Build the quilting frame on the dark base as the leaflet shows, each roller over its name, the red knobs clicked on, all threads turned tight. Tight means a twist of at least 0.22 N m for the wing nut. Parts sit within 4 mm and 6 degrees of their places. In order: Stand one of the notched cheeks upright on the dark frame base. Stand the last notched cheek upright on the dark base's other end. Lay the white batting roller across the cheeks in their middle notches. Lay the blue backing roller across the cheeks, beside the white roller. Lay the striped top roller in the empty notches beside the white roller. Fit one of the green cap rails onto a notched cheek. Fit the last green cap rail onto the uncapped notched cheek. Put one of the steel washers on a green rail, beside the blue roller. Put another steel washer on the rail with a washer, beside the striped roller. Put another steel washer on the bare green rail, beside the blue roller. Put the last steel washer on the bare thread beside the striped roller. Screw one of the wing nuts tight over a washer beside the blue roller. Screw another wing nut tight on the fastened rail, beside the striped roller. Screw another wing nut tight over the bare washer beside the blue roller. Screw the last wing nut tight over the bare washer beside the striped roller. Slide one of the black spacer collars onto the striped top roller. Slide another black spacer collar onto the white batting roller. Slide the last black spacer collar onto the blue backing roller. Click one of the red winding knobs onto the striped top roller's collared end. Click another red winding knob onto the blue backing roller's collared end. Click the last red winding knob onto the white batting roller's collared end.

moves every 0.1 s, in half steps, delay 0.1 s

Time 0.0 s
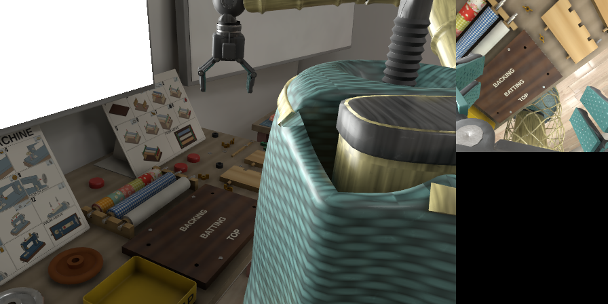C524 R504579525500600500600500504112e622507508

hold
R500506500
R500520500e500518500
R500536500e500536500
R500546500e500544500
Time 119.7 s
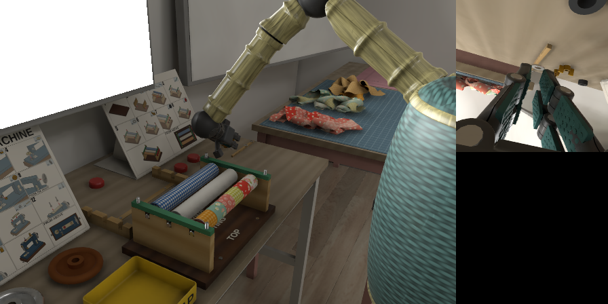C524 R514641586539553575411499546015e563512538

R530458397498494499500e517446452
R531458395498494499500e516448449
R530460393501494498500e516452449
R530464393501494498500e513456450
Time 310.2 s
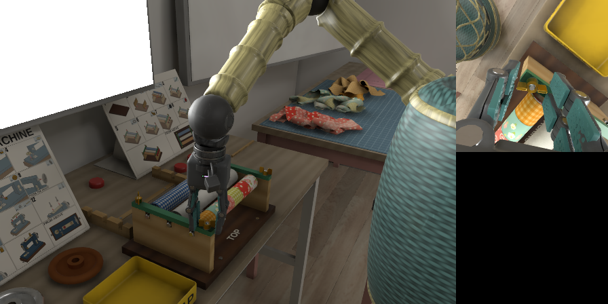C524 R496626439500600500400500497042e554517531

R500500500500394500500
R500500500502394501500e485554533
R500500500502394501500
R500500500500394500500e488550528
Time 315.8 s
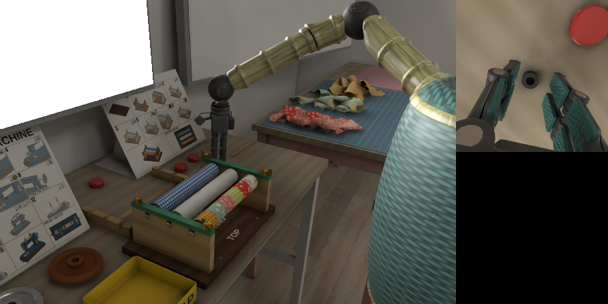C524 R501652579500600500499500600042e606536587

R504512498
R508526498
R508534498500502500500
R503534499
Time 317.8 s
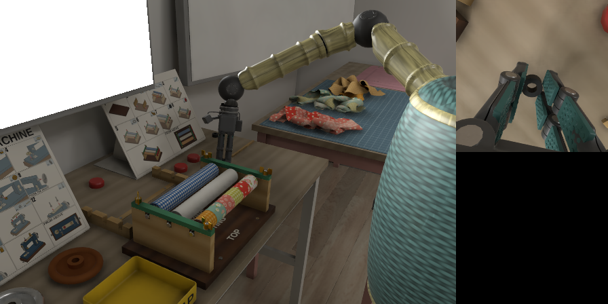C524 R507650569491595469507532595023e622547596

R530480445445514514500e590578536
R528478444445514514500
R528478444444514516500
R528480444444514516500
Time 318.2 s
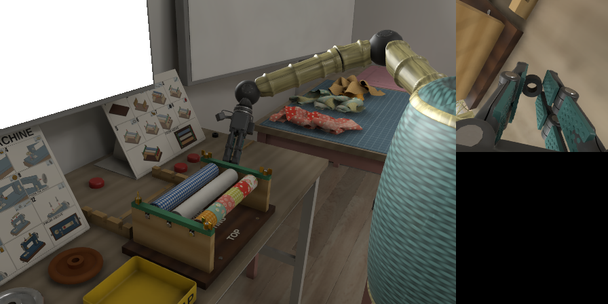C524 R513646557476574437510567574023e640563602

R530480445444514513500
R530478445444514513500
R529478447445514514500
R529478447445514514500
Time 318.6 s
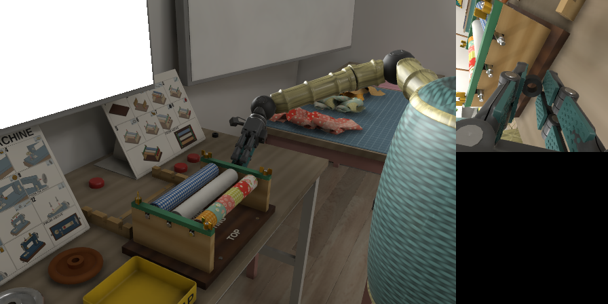C524 R520641546462540417509591540023e654579604

R529478447445514514500
R525480452450514515500
R523484456458512513500e541562494
R519490460474506508500e526546495
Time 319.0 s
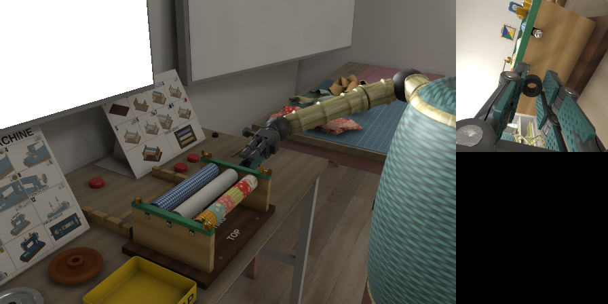C524 R525637535451505413502600505023e665593603

R512496463489502503500e511522497
R506500478
R502500492
hold
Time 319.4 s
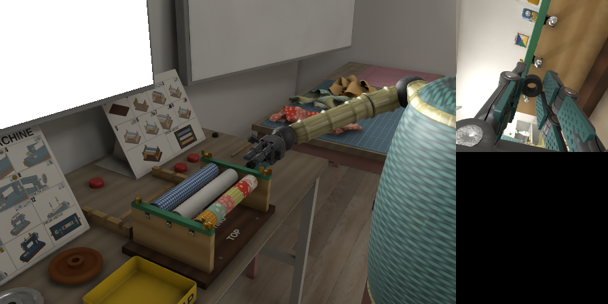C524 R527637531450500413500600500023e666596603

hold
R514500485
R526502471
R530504464
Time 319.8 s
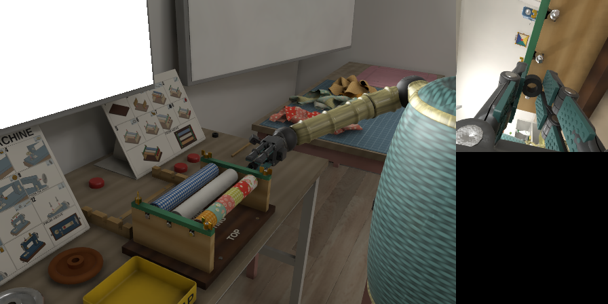C524 R530637528450500413500600500023e669596603

R528504461
R512504463
R495500469
R487500474
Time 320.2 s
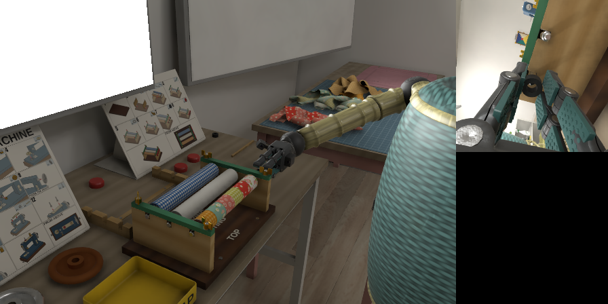C524 R533637521450500413500600500023e671596602

R488500477
R489500480
R489500482
R494500490
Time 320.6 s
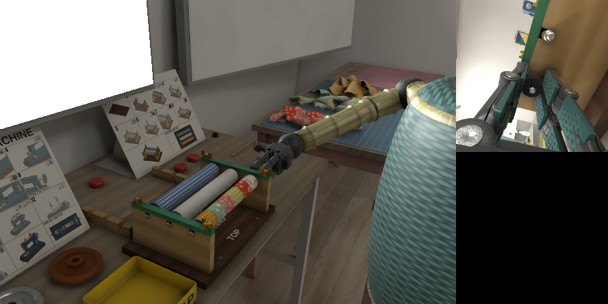C524 R530637515451500413500600500023e666597603

hold
hold
R498500499500500500513
hold
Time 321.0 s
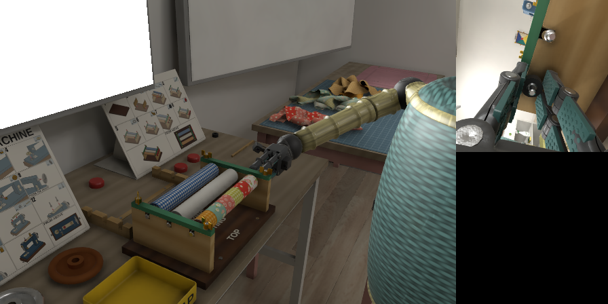C524 R530638515451500413500600500027e665597603

hold
R501498498
R505498507
R512500523
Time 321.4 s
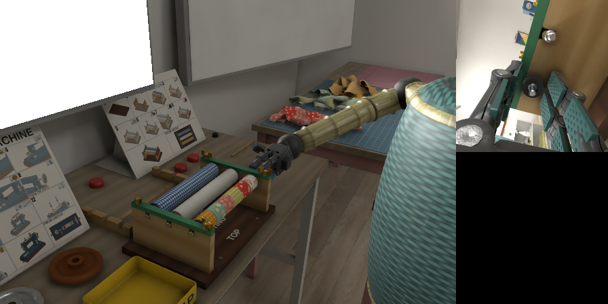C524 R530637516451500413500600500036e666597603

R514502543505500499500
R507502564512498495500
R489502582522496490500
R474506596531496486500e489456503
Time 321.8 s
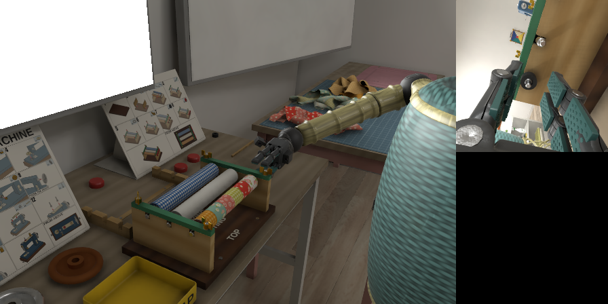C524 R531638529452510413504600509036e670591603

R468506606537496484500e477450503
R466508610540494484500
R465508612540494484500
R463510611540496484500
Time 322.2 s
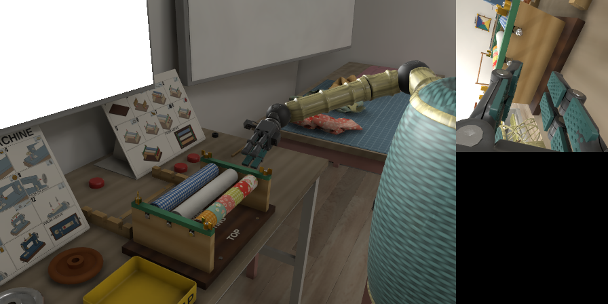C524 R525640554458539418514592536036e663580604

R465510612540496484506
R465510612540494484500e440454500
R464512613540494484504e434460498
R465512612540496484500
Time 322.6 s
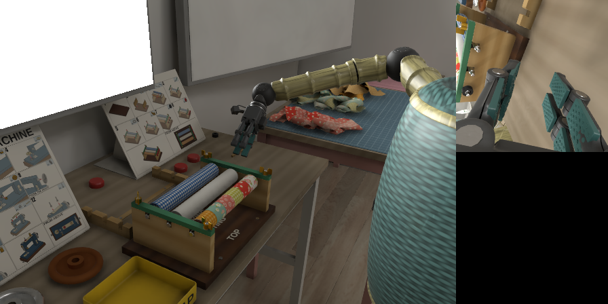C524 R517643578467564431522576561041e650570604

R464510613540496484500
R465510612540496484500
R464510613540496484500e419466488
R464510613540494484500e420470483
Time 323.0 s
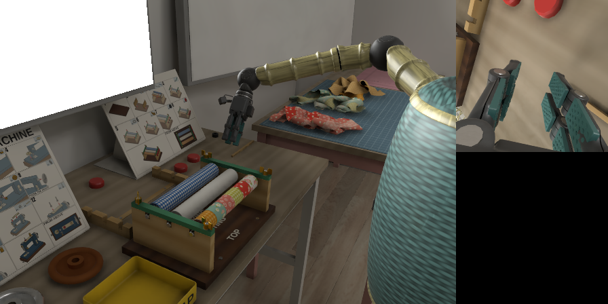C524 R510645604478584451527553580040e634562601

R467510613540494484503e416474481
R465508612540496484503e415480478
R465508612539496485500
R466508610539494485500
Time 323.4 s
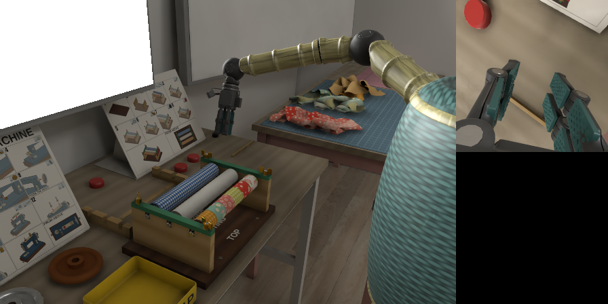C524 R503647629490596475528527592043e615559597

R467506601536494486500
R471504585532496489500
R481510561524498491500
R489520535515498495500
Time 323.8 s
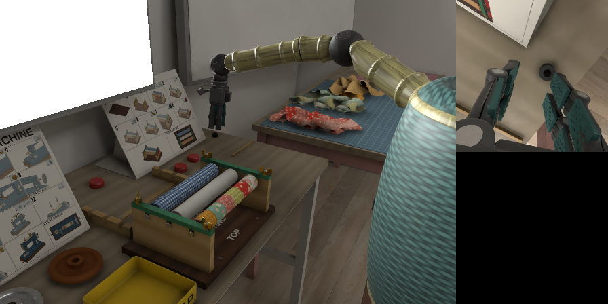C524 R498649648499600496526504596043e599560592

R494520515508500498500e487518499
R495510504504500500500e499510502
R498502499
hold
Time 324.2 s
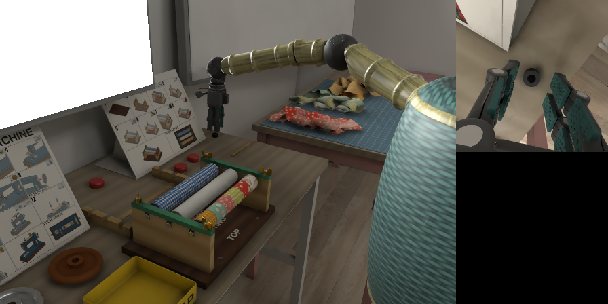C524 R497652650500600499526501597043e597562591

hold
R501516498
R502530497
R501536498
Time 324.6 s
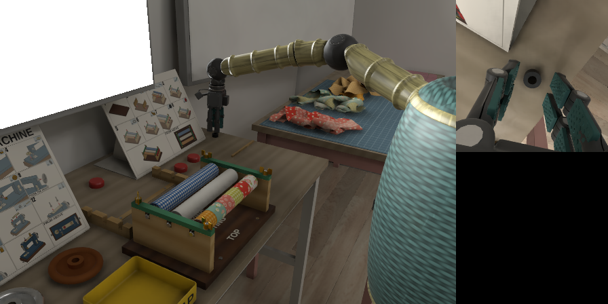C524 R497655649500600500526500597043e597563592

R500530500
R501518498
hold
hold
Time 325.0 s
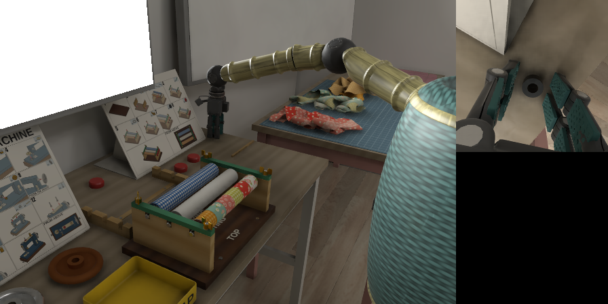C524 R497660649500600500526500597043e596565592

R500498500500500500475
hold
hold
hold
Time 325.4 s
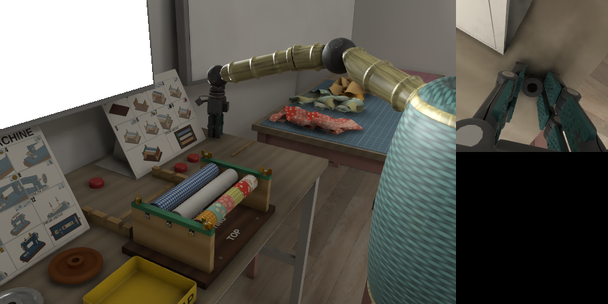C524 R497659650500600499526501597022e596565592

R499498497
hold
R500498500500500500495
hold
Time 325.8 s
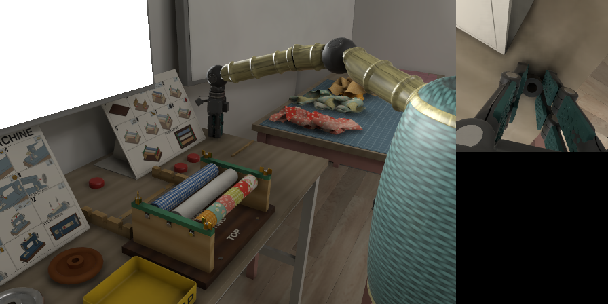C524 R497659650500600499526501597022e596565592

hold
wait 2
R499482497
R501466491
R508464470491502504500
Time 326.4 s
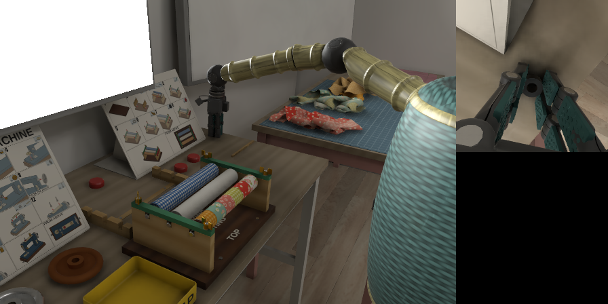C524 R497658650500600499526501597022e596564592

R517470447480504507500e553488517
R523476428471504511500
R526480408463504516500
R522478395458504517500
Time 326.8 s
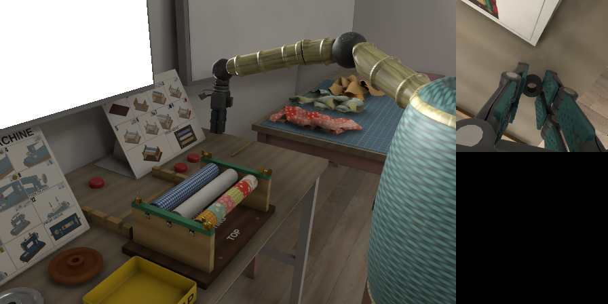C524 R501651637493598484528517595022e611560596

R518476390455506518500
R512480389452506518500e575534523
R508482387451506520500
R505482387451506520500
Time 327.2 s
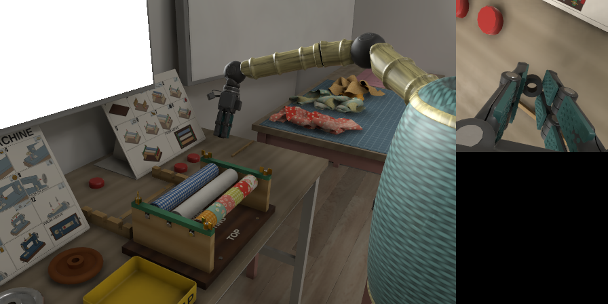C524 R504647613479587454527550582022e627565601

R505480387451506520500
R507482388452506518500
R512484389454506519500
R513484390455506518500e555558509
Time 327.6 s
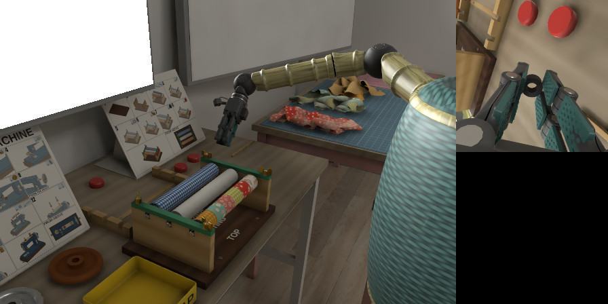C524 R505643588466563430522578559022e639574604

R516482389455506518500e552564507
R515482391457506519500
R517484392457506519500
R518486394458504517500
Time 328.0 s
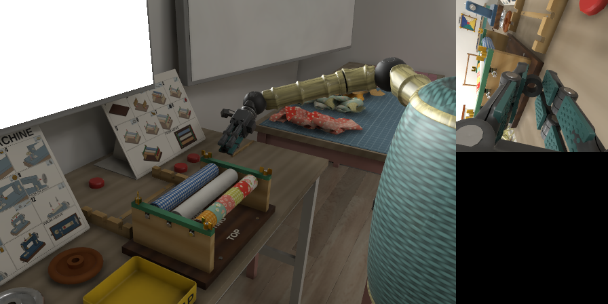C524 R509640564456533417512594530022e649586605

R517486403460504516500
R513488418466504515500
R513490431475504511500
R510494448485502505500
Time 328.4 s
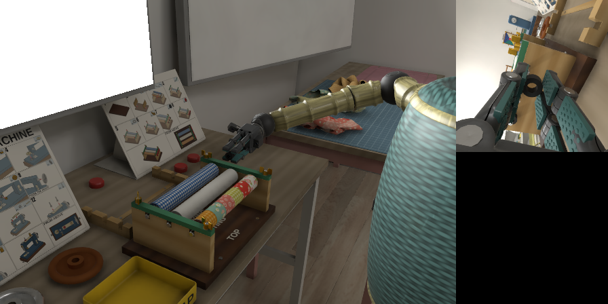C524 R512637544451505413502600504022e654596604

R509498461494500503500
R505500480
hold
hold
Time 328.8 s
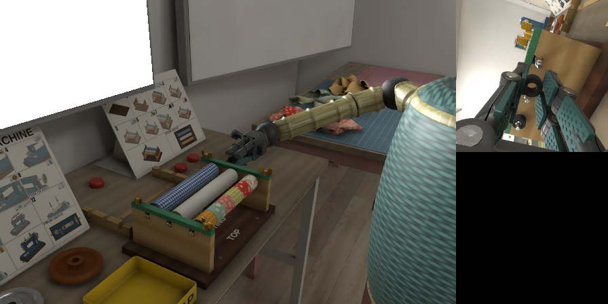C524 R513636538450500413500600500022e655598604

hold
R513502486
R526504471
R533504464e532508498
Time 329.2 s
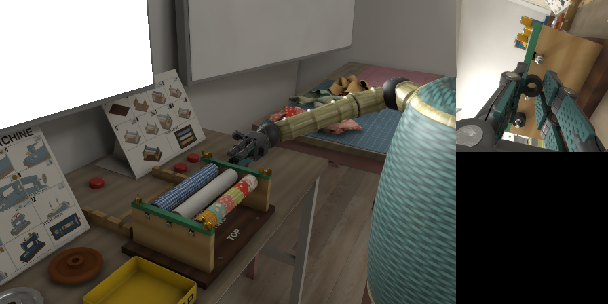C524 R516637535450500413500600500022e657598604

R529504462
R512502463
R496500467
R487500474
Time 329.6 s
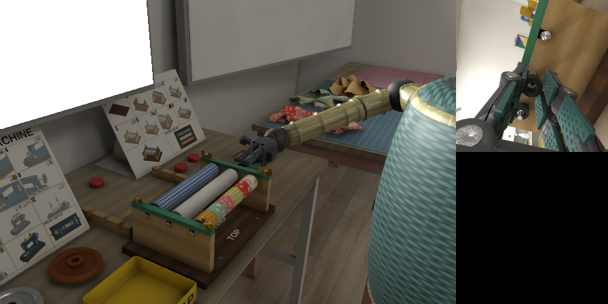C524 R519638527450500413500600500022e659599604

R487500479
R489500480
R491500481
R493500489
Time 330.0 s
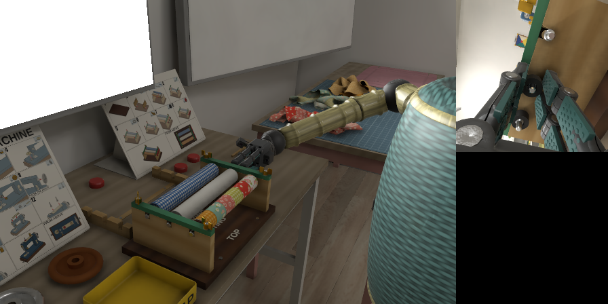C524 R517638523450500413500600500022e655600604

R498500496
hold
hold
R500500500500500500514
hold
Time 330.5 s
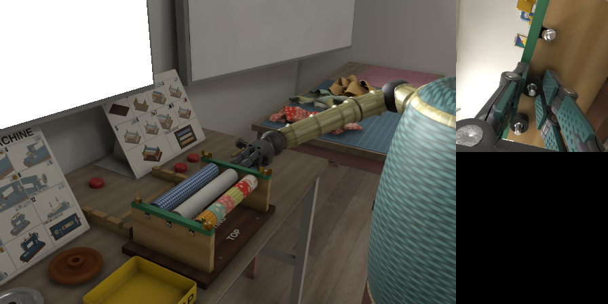C524 R517638522450500413500600500022e655600604

hold
hold
R500498500
R508498514
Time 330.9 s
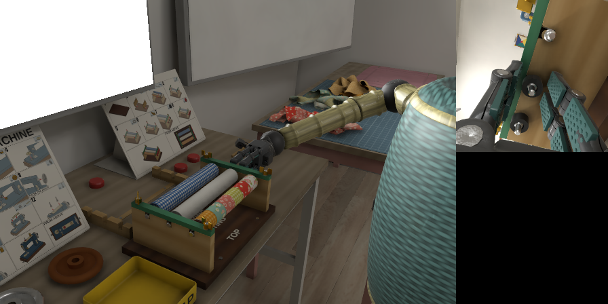C524 R517638523450500413500600500036e655600604

R516498532498502499500
R512492551494508494500
R503482567485514489500
R492472581477522484500
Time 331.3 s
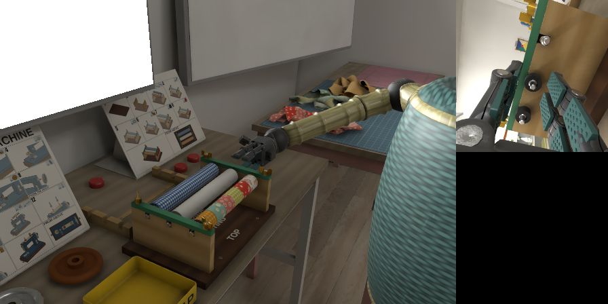C524 R519636534445497416504600494036e662598603

R483466592471530478500
R478460601467534476500
R476460604466534475500e543496493
R475462606466536475500
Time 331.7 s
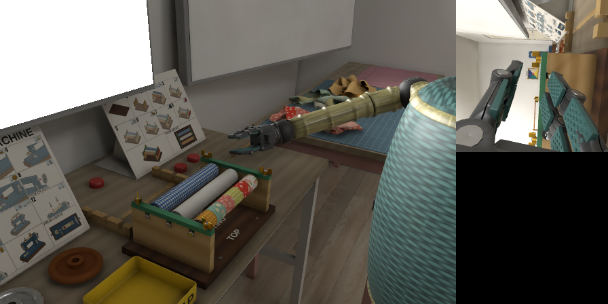C524 R514628555426491433517593468036e671597602

R475468610464536474506
R477474611464536474500
R475482615464538474503
R475492615466538475500
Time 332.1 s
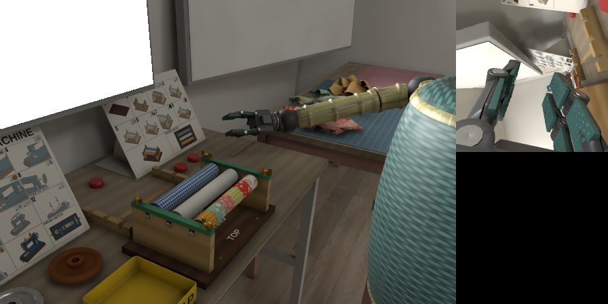C524 R509622581409493458522577440042e677594601

R473500614466536475500
R473508614466534475500
R473516614466534475500
R473520614467536476500
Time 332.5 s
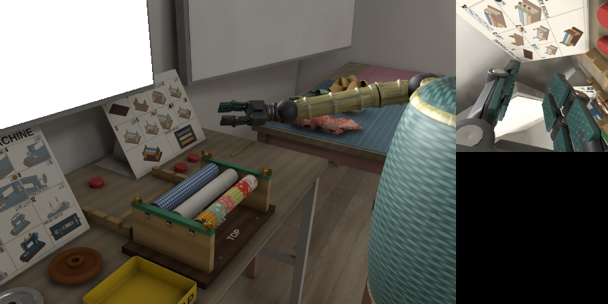C524 R504624606401503483516554417039e676592602

R471524613468536475503
R469524612467536474500
R467526608467536474500
R468528599468532475500
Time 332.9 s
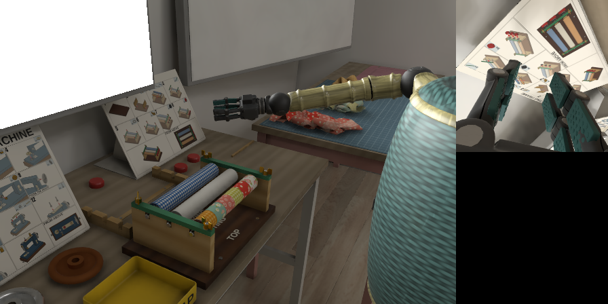C524 R497630631402520506500530405042e667585603

R470528591471530478500
R468528586473530479500
R470532580475528479500
R466530578477526480500e383408487
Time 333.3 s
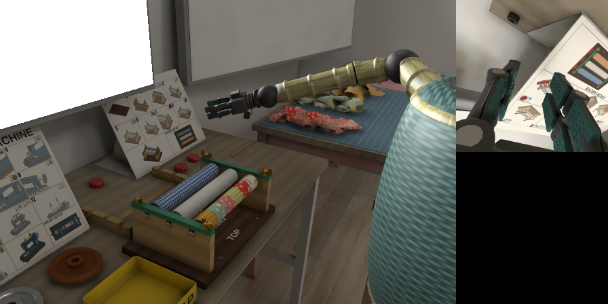C524 R491637650409537520483510402042e649569603

R450540573481522482500e362428479
R433550567486518485500e348462474
R428554553490512489500e357492472
R435546536494508494500e379510473
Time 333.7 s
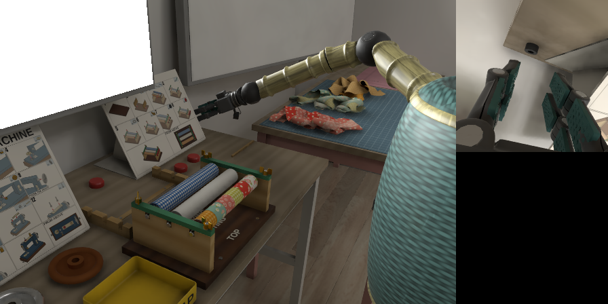C524 R479647665416549525471500404042e618560598

R448530521e413518479
R459516511e446518485
R477510503501502498500e472512493
hold
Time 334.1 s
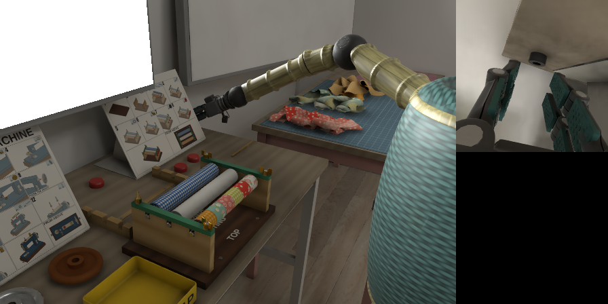C524 R470652669418550526469499405042e604563595

hold
hold
R490506501
R482514503
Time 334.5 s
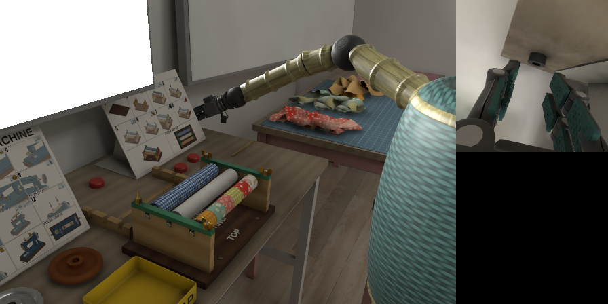C524 R470652669418550527469500405042e604563595

R476518505
R477516507
R478512506
R484512504
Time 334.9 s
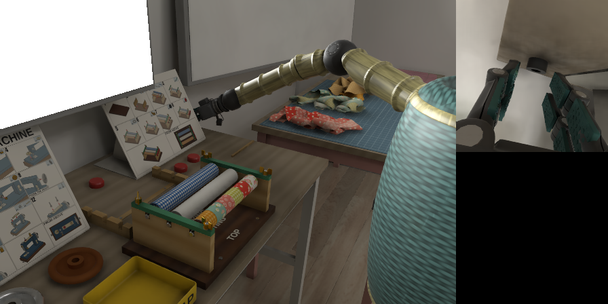C524 R465656671418550526469500405042e596568592

R490504501
hold
hold
R499500497500500500476
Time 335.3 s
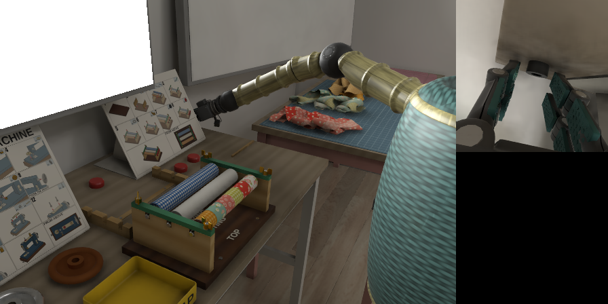C524 R463657671418550527469500405042e595569592

R498500499
hold
hold
hold
R501498498500500500492
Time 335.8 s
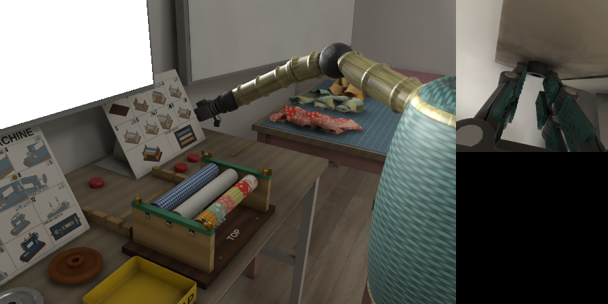C524 R463657671418550527469500405024e594569592

hold
R500498500
hold
hold
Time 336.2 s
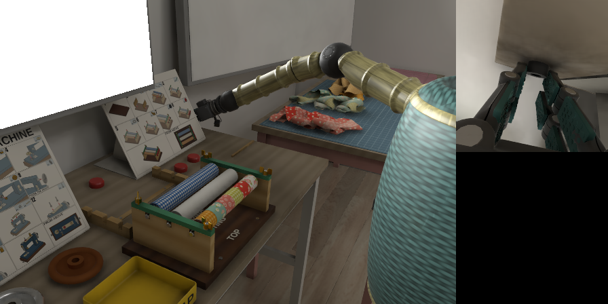C524 R463657671418550526469500405023e594569592

hold
R516490493
R531482486503500499500
R549472484509494496500
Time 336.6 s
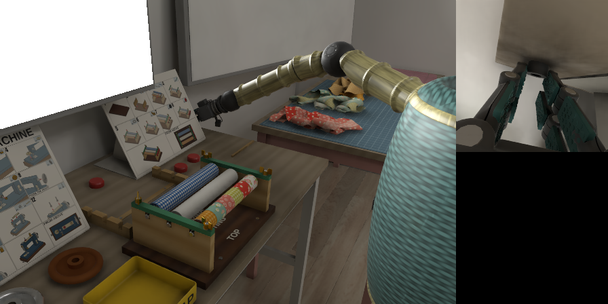C524 R467655670418550527469501405023e600567594

R555470477516486493500
R555474474527476490500
R551478472536468486500
R547482472541466485500
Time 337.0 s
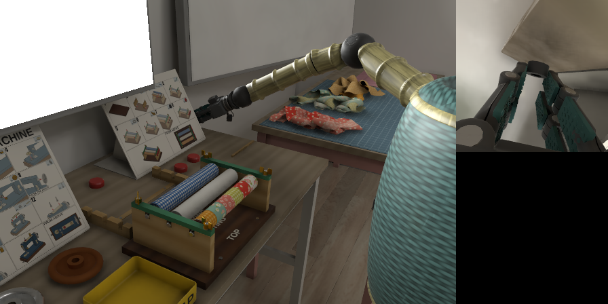C524 R479650665417551524485521403023e616560598

R545484471542466483500
R541484469542466483500
R538486467542466483500
R534490462542466483500
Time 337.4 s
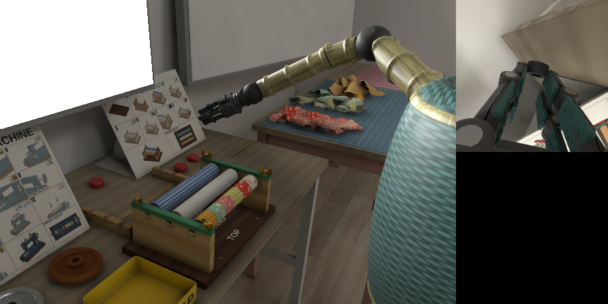C524 R488647658418554520513551415023e627554598

R531492458541466482500
R524494454541466482500
R519494451542466483500
R518498450542466483500
